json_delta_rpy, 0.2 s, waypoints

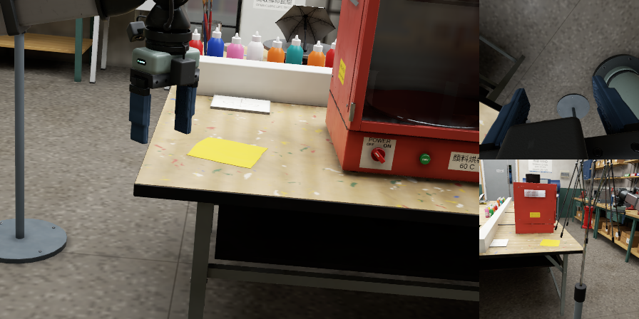R 528 498 942, 0 0 -100, 7 -100 0, 79. Camera 1351 -197 1285, -65 69 -33, 70 71 9

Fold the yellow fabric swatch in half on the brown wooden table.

{"arm": {"position": {"x": -30.6, "y": 48.8, "z": -9.0}, "rotation": {"roll": 0.0, "pitch": 0.0, "yaw": 2.5}, "grip": 0.78}}
